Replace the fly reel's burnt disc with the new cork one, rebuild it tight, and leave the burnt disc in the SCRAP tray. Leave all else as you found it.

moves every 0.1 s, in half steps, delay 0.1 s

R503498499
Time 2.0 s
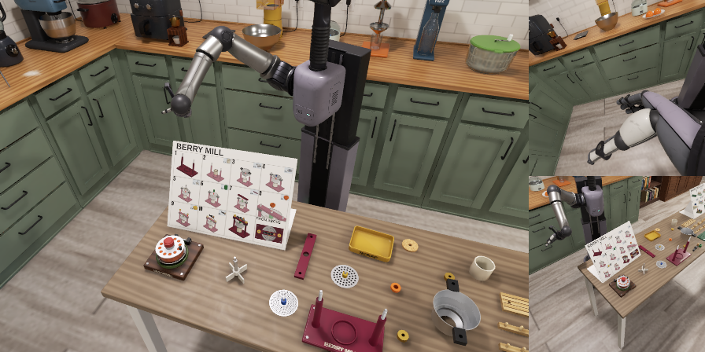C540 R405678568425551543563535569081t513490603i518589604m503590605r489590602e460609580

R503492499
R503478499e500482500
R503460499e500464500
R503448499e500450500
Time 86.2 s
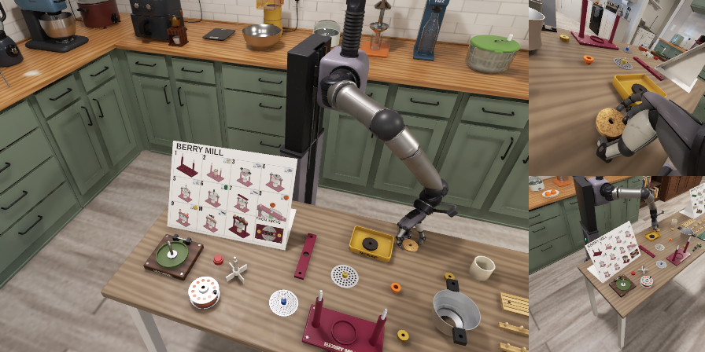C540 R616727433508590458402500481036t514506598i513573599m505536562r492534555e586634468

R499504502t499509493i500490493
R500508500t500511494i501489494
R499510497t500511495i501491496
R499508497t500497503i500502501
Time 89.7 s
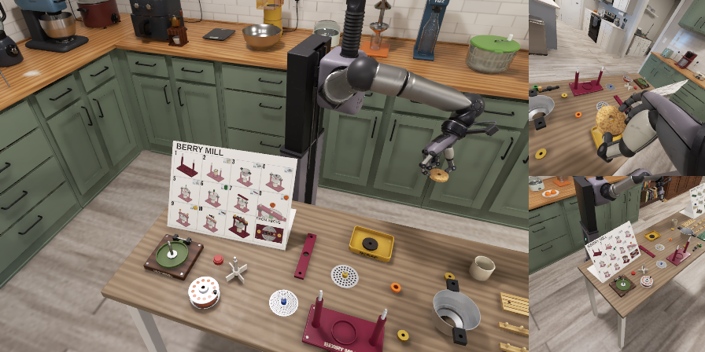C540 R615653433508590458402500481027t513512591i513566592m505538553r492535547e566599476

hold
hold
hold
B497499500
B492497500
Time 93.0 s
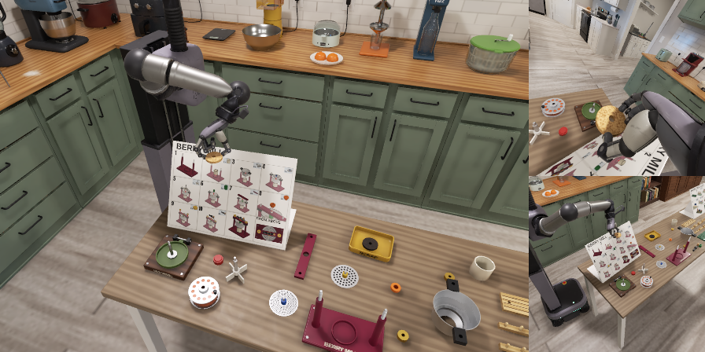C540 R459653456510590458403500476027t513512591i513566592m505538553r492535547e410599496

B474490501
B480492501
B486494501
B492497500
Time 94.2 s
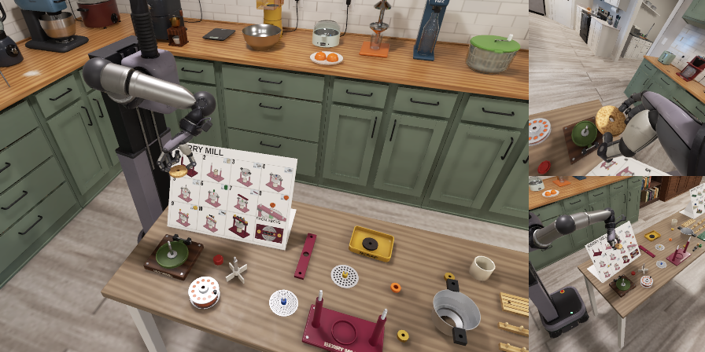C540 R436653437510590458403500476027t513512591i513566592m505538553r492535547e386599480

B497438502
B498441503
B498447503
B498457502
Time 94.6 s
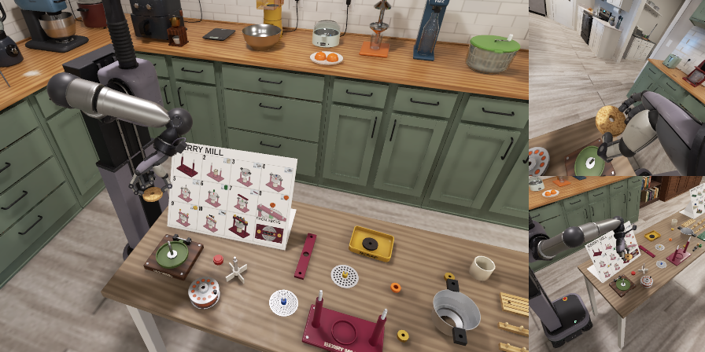C540 R424653415511590459403500475027t513512591i513566592m505538553r492535547e373599457

B499469501
B500482500
hold
hold
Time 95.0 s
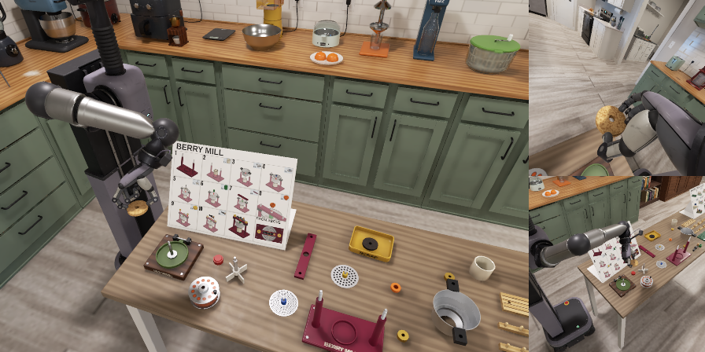C540 R419654404511590459403500475027t513512591i513566592m505538553r492535547e367598445

hold
hold
hold
hold
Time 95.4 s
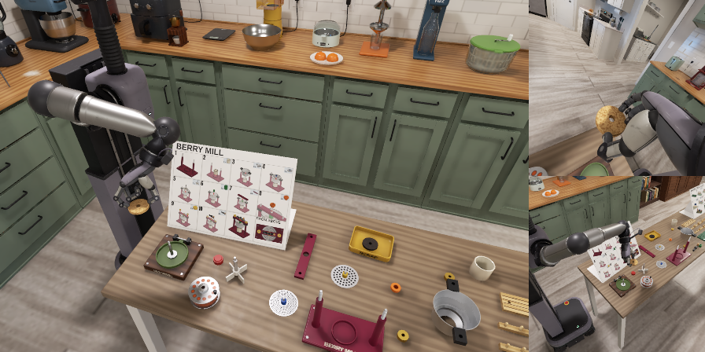C540 R419653405511590458403500475027t513512591i513566592m505538553r492535547e367598445

hold
hold
R503516511500494500500
R504538516502486501500
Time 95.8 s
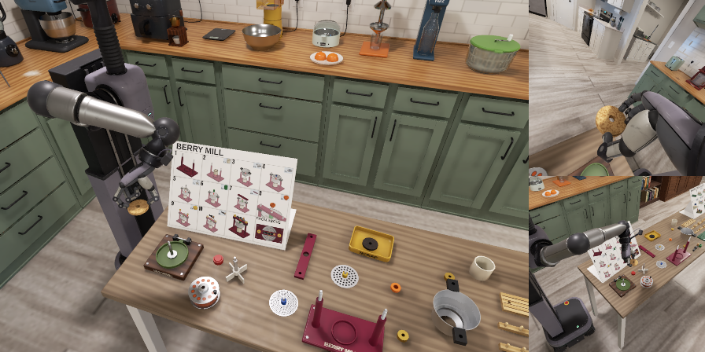C540 R419653405511590458403500475027t513512591i513566592m505538553r492535547e367599445

R506564525502476501500
R511580532502470501500
R512592538502464501500
R515600542503462499500
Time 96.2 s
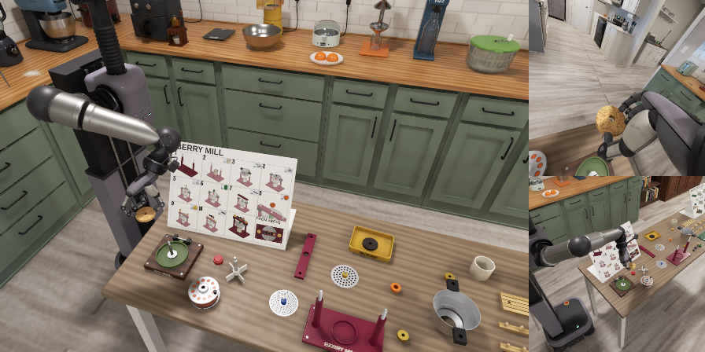C540 R421668410517591462409499458027t513512591i513566592m505538553r492535547e367602443

R515604542503460499500
R513604541501460498500
R511598540499462497500
R510588537499466497500
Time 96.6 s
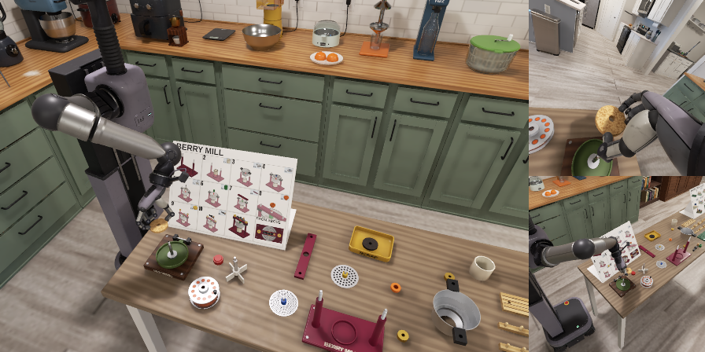C540 R424686417526591467422500437027t513512591i513566592m505538553r492535547e370606440

R509570531498472499500
R507552523498480499500
R505530515500488500500
hold
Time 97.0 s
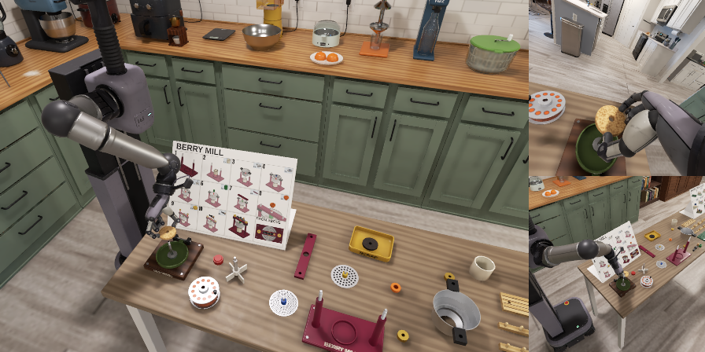C540 R426697422531591471432500427027t513512591i513566592m505538553r492535547e374610440

hold
hold
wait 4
R500496500
hold
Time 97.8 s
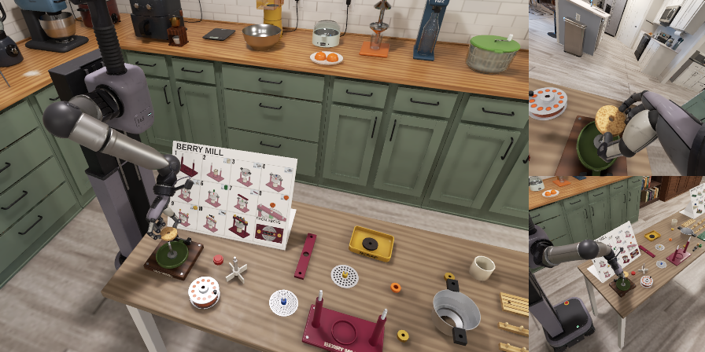C540 R426697422531591471432500426027t513512591i513566592m505538553r492535547e374610440

hold
hold
R494520506
R488540509498500499500
R488550509
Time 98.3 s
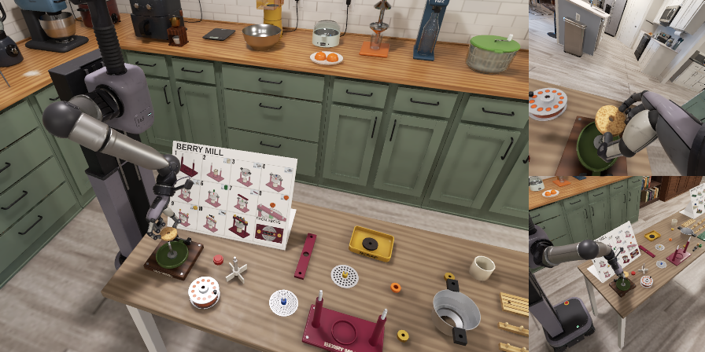C540 R425699422531591471432500427027t513512591i513566592m505538553r492535547e375611439

R492544505
R496534502
R498528503
R498526503
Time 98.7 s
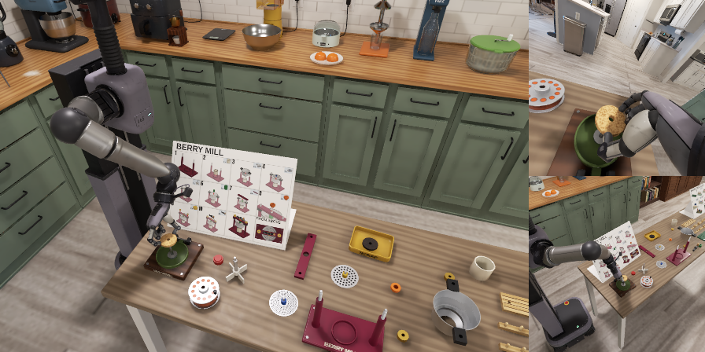C540 R424707422531590471432500427027t513512591i513566592m505538553r492535547e378615439

R501528503
R501534503
R501540503
R499544502e516532496
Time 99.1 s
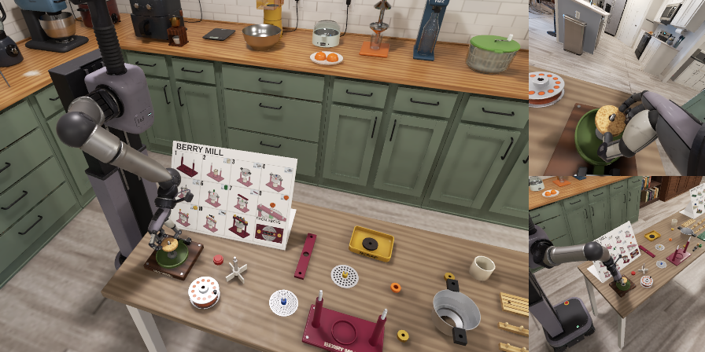C540 R424712422531590471432500427027t513512591i513566592m505538553r492535547e380617439

R499544502
R499536502
R501526503t501508499i502490497m500500499r500501499
R502514501
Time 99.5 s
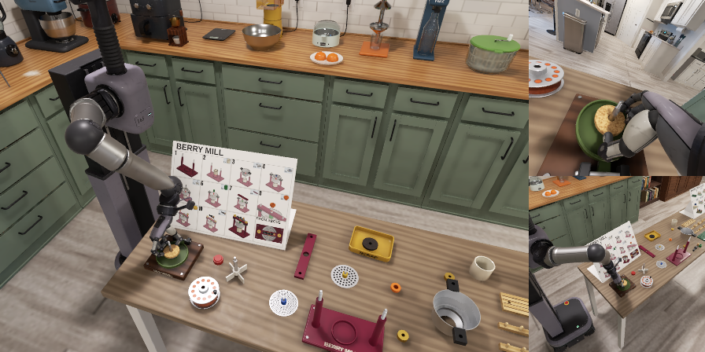C540 R424719422531590471432500427027t513512591i513565591m505538553r492535547e384622438

R502506501
hold
hold
hold
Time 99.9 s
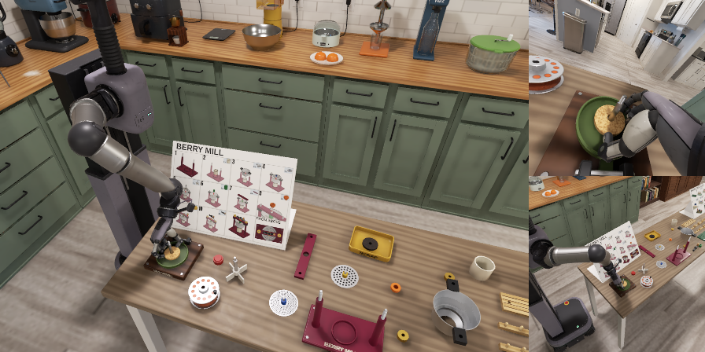C540 R423721422531590471432500427027t513512591i514565591m505538552r492536546e385624438

Rt501505500i501495499
Rt499500500i500499500
Rt499498500i500502500
Rt499497500i500503500
Rt500495502i500504501
Rt500493505i499509506m500499502r500499502
Rt500494506i499507507m500499506r500498505
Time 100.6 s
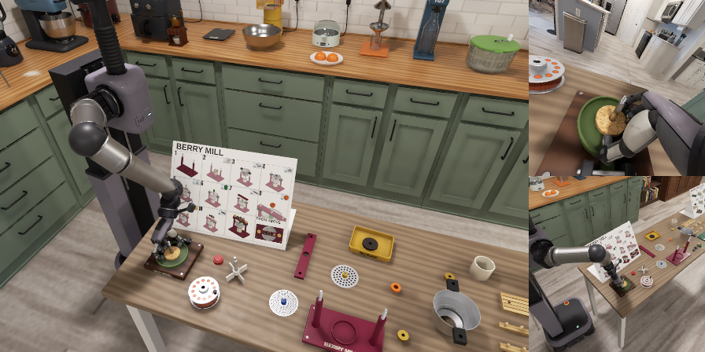C540 R424722422531590471432500427034t512508593i513570593m505537553r492536547e385624438

Rt500495505i499506506m500499507r500498506
Rt500495503m500500507r500498505
Rt500495502r500500504
R499490506500500500500t499495501m500500503r500500503
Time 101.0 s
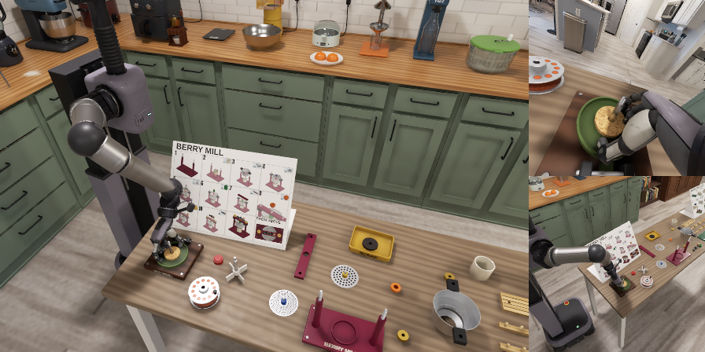C540 R424721422532590471432500427039t514504598i512576599m505536561r492534553e384623438

R490472513t499495501
R481446519t498496500
R472420527t499499500r500500501
R483412516t500502499
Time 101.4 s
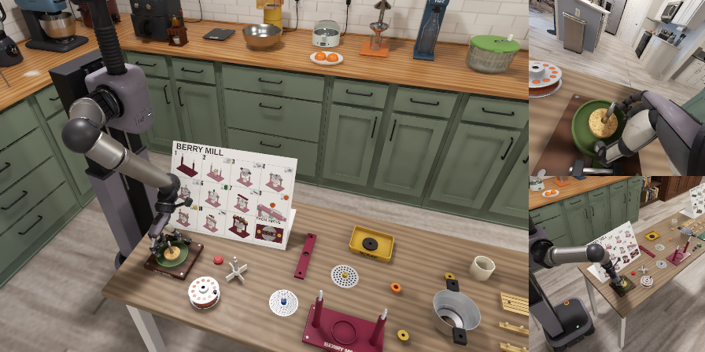C540 R421713425532590471432500426044t512500599i512576599m505536562r492534555e379618438

R509422489
R541448455
R568476431498500499500
R581496416
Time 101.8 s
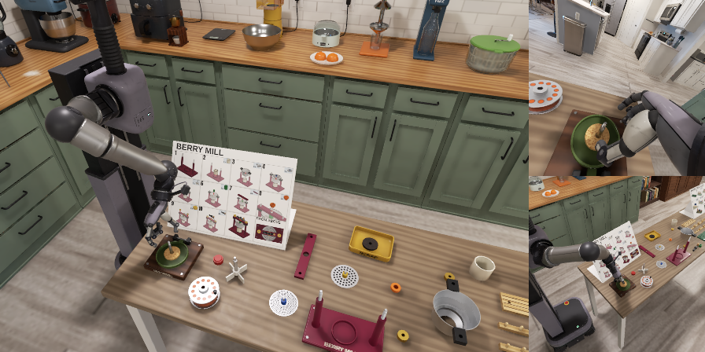C540 R426703419532590471432500427042t513502598i512576599m505536562r492534556e376613439

R586504412
R585506414
R579506420
R568504431
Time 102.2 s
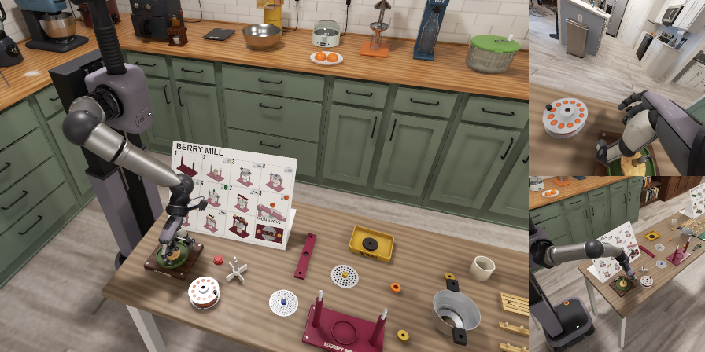C540 R439704405532590471432500427042t513502598i512576599m505536562r492534556e383616440

R554502446498500496500
R535502465
hold
hold
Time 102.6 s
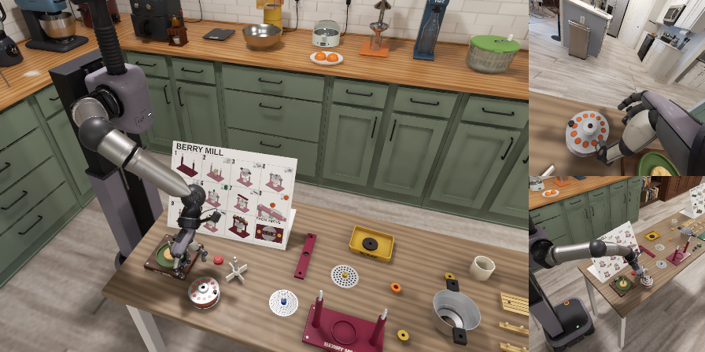C540 R448705396533590470432500427042t513502598i512576599m505536562r492534556e390622442

hold
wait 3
Rt500499501i500502502
Rt500495504i500506504
Rt500491505i500510505
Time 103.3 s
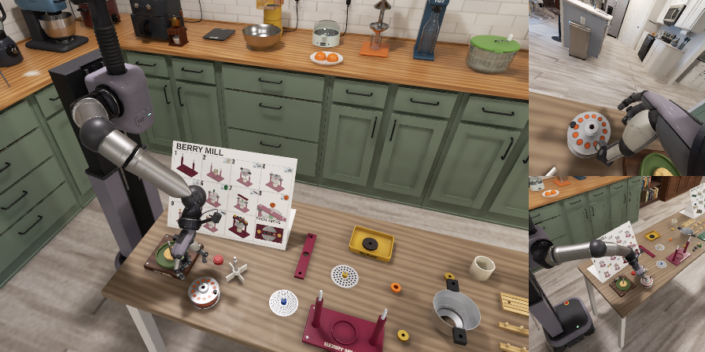C540 R448705395533589470432500427043t513502599i512578600m505536562r492534556e391622442

Rt501489504i501507504
Rt502492502i501506501
Rt500496500
hold
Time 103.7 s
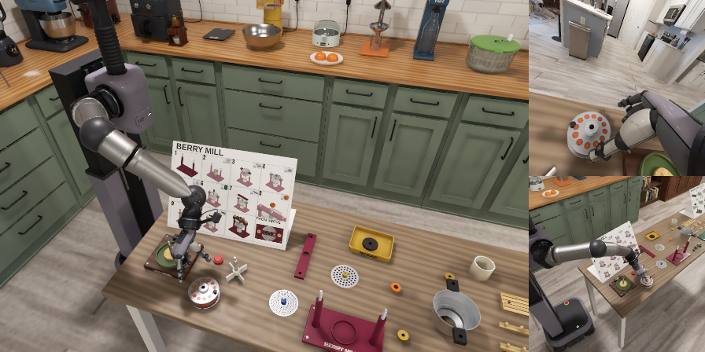C540 R448705395533589470432500427060t513490603i513589604m505536562r492534556e391622442

hold
R506514494t499508501i500496501
R513532487499500502500t500516501i500489501
R519548481t500515501
R521554480t500512500i500487500
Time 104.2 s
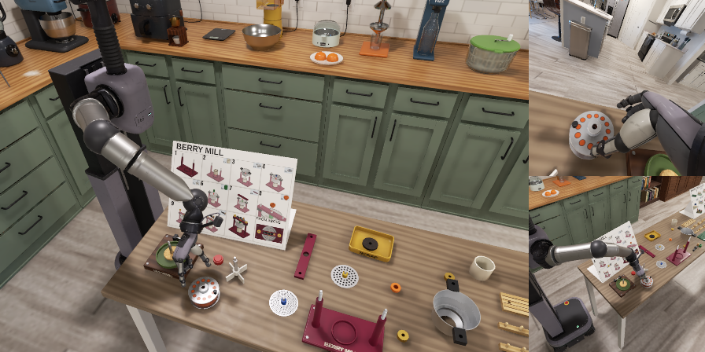C540 R449708394533590470432500427046t513500605i513581605m505536562r492534556e393625442

R519550484500498500500t500512500i500487500
R514540488t500507500i500487500
R508524495t500506500i500494500
R503510499500500500500t500499500i500499500
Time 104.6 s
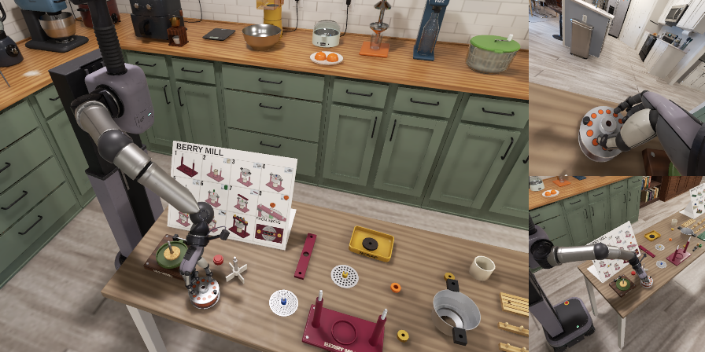C540 R453717390532590470432500426027t513512605i513566605m505536562r492534556e398634444

Rt500504500i500496500r500500499
Rt500501500i500498500r499500500
Rt500503500i500496500r500500499
Rt500502500i500497500r500500501
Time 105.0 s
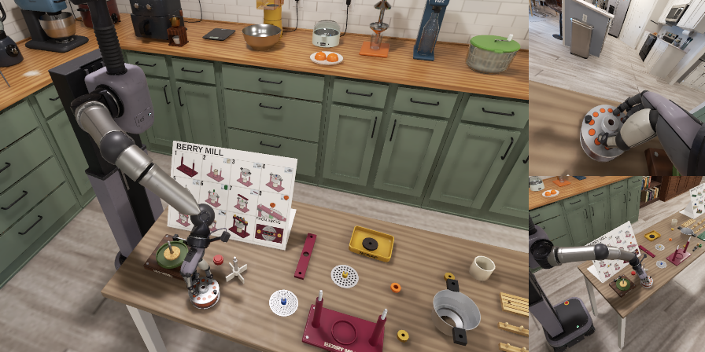C540 R453718390532590470432500426023t513514605i513563605m505536562r491534555e399635444

Rt500511500i500489500
Rt500503500i500497500r500500501
Rt500509498i501492498m500500499r500500498
Rt501513496i502488496m500500497
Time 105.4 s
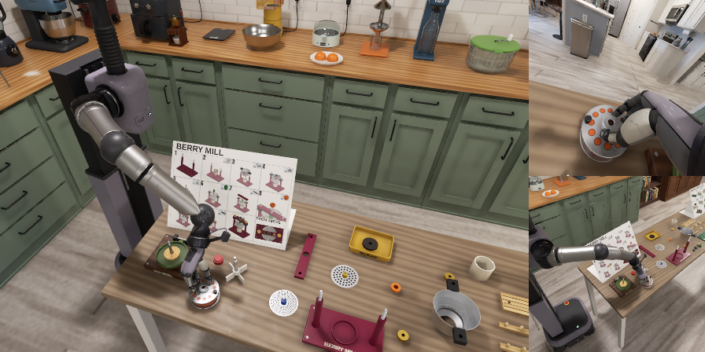C540 R453718390532590470432500426014t513520605i513557605m505536562r492534556e399635444

Rt500512497i501489497
R499496502i501490498m500500497r500500498
R499488502t501510498i501489498m500500497r500500498
R499478502t501511498r500500498
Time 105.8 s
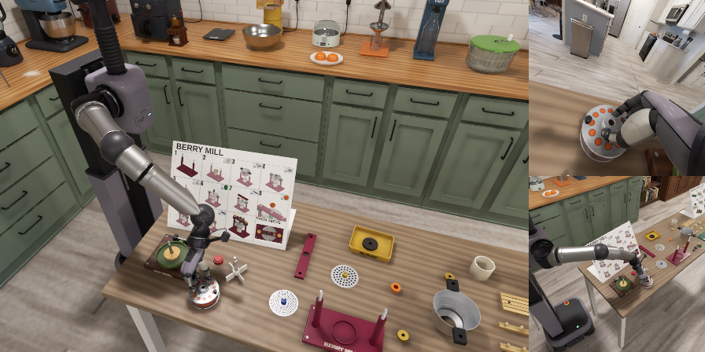C540 R453718390532590470432500426012t512522604i513556605m505536559r492534553e399635444

R499466502i501489497m500500497r500500498
R498456503r500500498
R495438509t502513497i502488496m500500497r500500498
R489422514t502514496i502486496r500500498
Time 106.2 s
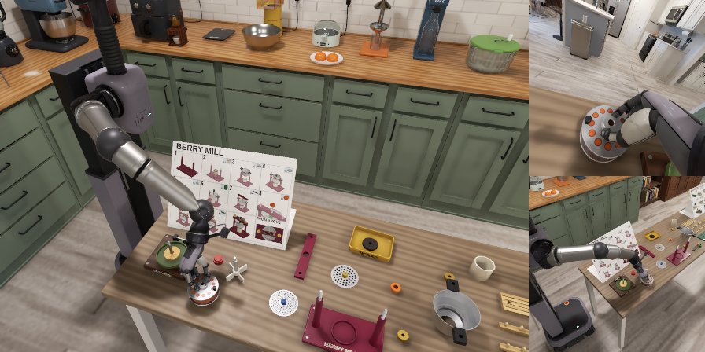C540 R453712390532590470432500426012t512522604i513555605m506536556r492534551e397632444

R473410533t502515496r500501498
R453410551m500501499r500501498
R437418569m500501499
R427428577e417436487
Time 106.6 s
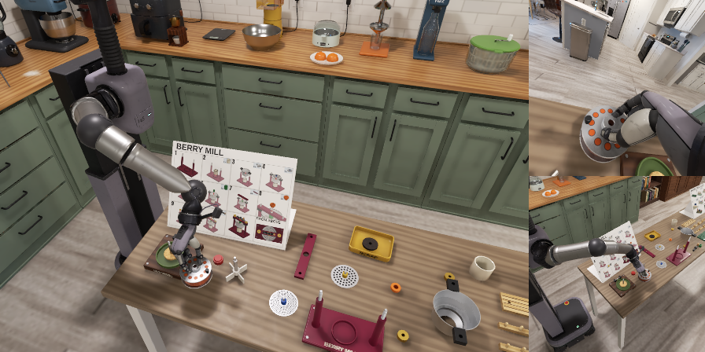C540 R448697396533590470433500426011t513522604i512555605m506537553r492535548e390620442

R420444585m500501499r500501499
R418460588
R418478588
R426494584
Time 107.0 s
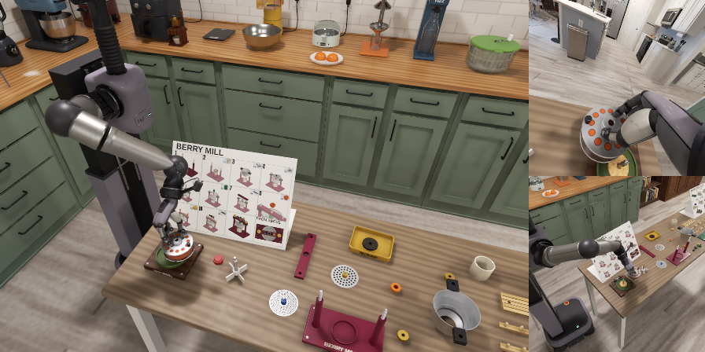C540 R432688413533590470433500426012t513522604i512555605m506538552r492536547e372608440

R443516563
R463532541
R483528520
hold
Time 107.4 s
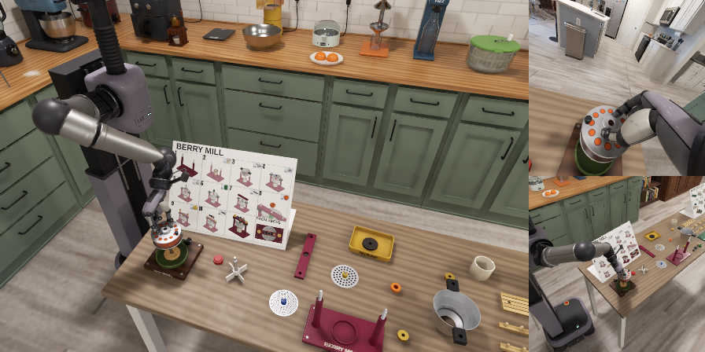C540 R424691421533590470433500426012t513522604i512555605m506538552r492536547e368608439

hold
hold
R499498502
R499500502
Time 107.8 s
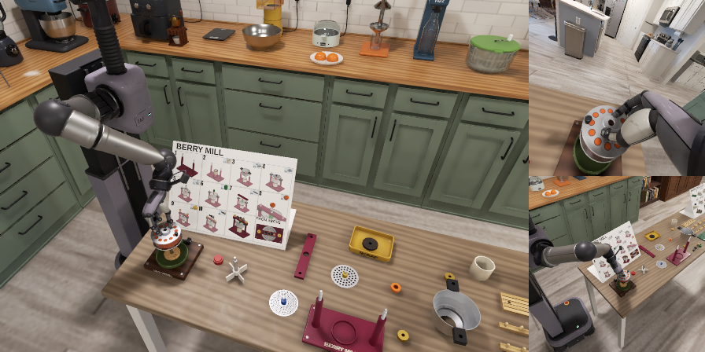C540 R424692422532590470432500426012t513522604i512555605m506538552r492536547e369608439

R499510502
R499520502500502500500
R500524500
R502524501
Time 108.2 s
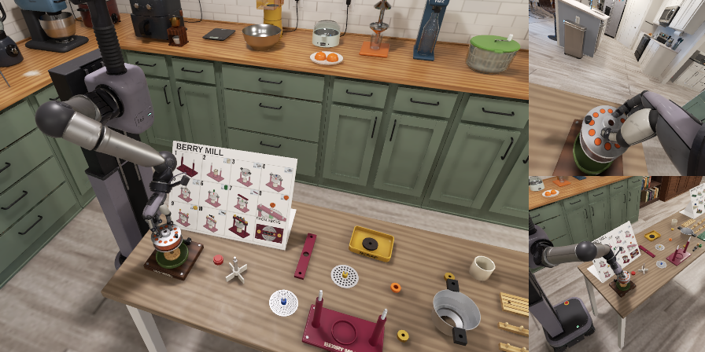C540 R424695421532590470432500427012t513522604i512555605m506538552r492536547e370609439

R501522503
R500522504
R499526502
R499534502
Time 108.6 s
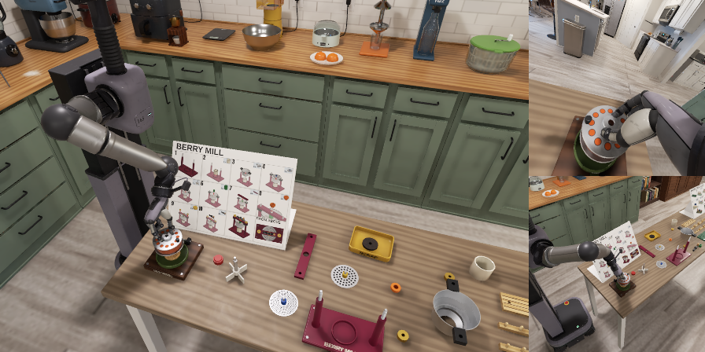C540 R424699421532590470432500427012t513522604i512555605m506538552r492536547e373611439

R499538502
R501538503
R501532503
R499522502
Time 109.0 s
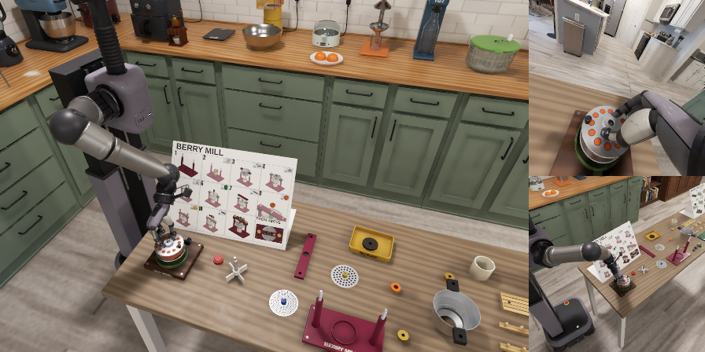C540 R424707421532590470432500427012t513522604i512555605m506538552r492536547e377615438

R499512502
hold
hold
hold
Rt500507498i501493498
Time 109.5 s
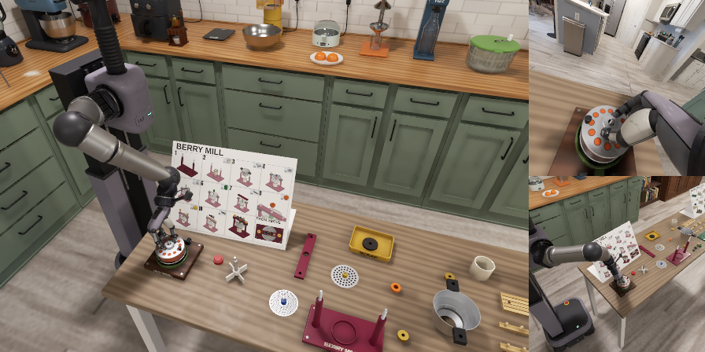C540 R424709421532590470432500427013t513521604i512555605m506538552r492536547e378616438

Rt499500500i500500501
Rt500499500i500502500
Rt500498500i500503500
Rt500497500i500504500
Rt500493500i500507500m500499502r500499502
Rt500493500m500499505r500499504
